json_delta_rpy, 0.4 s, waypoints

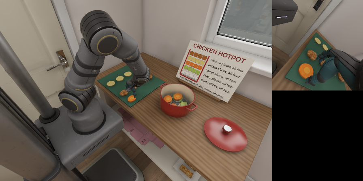R 349 41 64, 0 0 -100, 21 98 0, 62, tips 13 2 105, 18 76 106, 3 77 106. Base. Camera -33 -431 625, 49 56 -67, 72 -69 -4

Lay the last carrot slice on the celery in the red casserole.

{"arm": {"position": {"x": -1.6, "y": 1.8, "z": -11.6}, "rotation": {"roll": 0.0, "pitch": 0.1, "yaw": 2.8}, "grip": 0.74, "thumb": {"thumb_x": 0.0, "thumb_y": 2.0, "thumb_z": 0.0}, "index": {"index_x": 0.0, "index_y": -1.0, "index_z": 0.0}, "middle": {"middle_x": 0.0, "middle_y": -3.0, "middle_z": 0.0}}}
